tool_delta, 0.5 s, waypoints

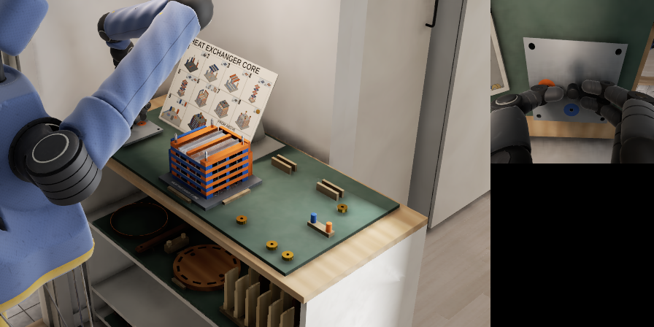R -376 1207 2212, 0 100 0, -75 0 -66, 28, tips 0 -26 158, 15 24 160, -15 25 160. Camera 1247, 0 52 85, 100 0 0

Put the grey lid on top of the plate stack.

R500500506500500500495t500504500i500496500m500496500
